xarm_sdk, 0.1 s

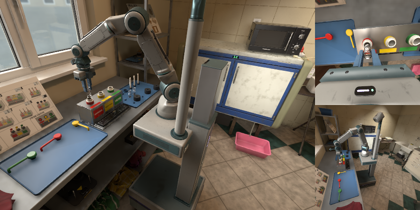R 505 210 1029, 0 0 -100, 6 -100 0, 23. Base. Camera -289 777 1483, 41 -74 -52, -86 -51 5
arm.set_servo_cartesian([505.1, 210.4, 1028.8, -180.0, -0.2, 3.3])
arm.set_gripper_position(179)
base.move(0.0, 0.0, 0.0)

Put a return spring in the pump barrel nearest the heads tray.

arm.set_servo_cartesian([505.8, 210.4, 1026.1, -180.0, -0.2, 3.3])
arm.set_gripper_position(0)
base.move(0.1, 0.0, 0.0)
